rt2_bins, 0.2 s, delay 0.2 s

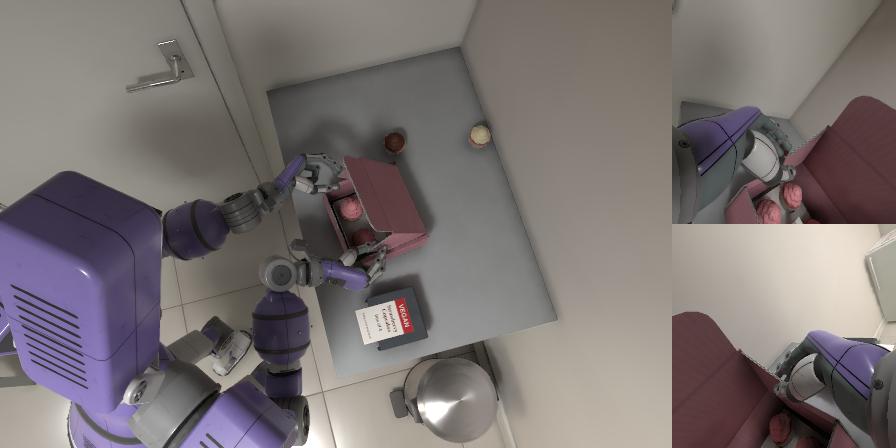R 462 -150 165, 93 -9 -37, -10 -100 1, 0, tips 16 37 124, 25 54 126, 6 52 124, -10 43 56. L 527 22 172, 55 -74 -37, -80 -60 0, 22, tips 15 -28 124, 24 -66 125, 6 -65 125, -10 -40 66. Base. Camera 230 -224 1250, 20 16 -97, 63 -78 0

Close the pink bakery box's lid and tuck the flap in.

0 128 128 128 128 128 128 254 128 128 128 128 128 128 128 128 128 128 128 128 129 129 162 136 131 123 196 128 128 128 128 128 128 128 128 128 128 128 128 128 128 128
